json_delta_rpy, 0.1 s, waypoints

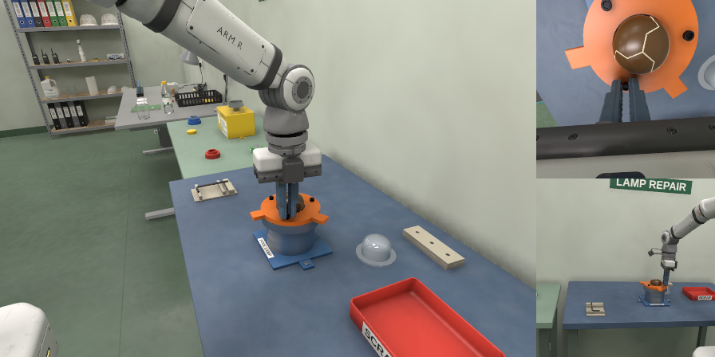R 593 156 113, -1 0 -100, 99 -14 -1, 8. Camera 385 -311 419, 31 85 -42, 93 -36 -4

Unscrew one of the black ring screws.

{"arm": {"position": {"x": 0.5, "y": -0.2, "z": -0.5}, "rotation": {"roll": 0.3, "pitch": 0.1, "yaw": 17.9}, "grip": 0.00}}
